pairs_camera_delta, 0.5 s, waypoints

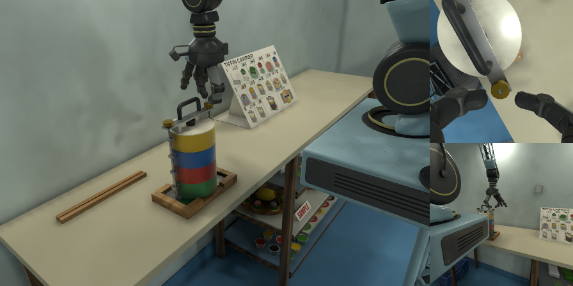R -18 -125 968, 5 89 44, -40 -39 83, 34, tips 0 -30 158, 30 125 157, 0 28 160, -30 125 157. Base. Camera 592, -4 -89 -45

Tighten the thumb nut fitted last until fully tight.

position x=+17 y=-51 z=-35 grip=+28 thumb thumb_x=+0 thumb_y=-16 thumb_z=+13 index index_x=+0 index_y=+0 index_z=+0 middle middle_x=+0 middle_y=+16 middle_z=+14 ring ring_x=+0 ring_y=+0 ring_z=+0 | base forward=+0 left=+0 turn_left=+0.0
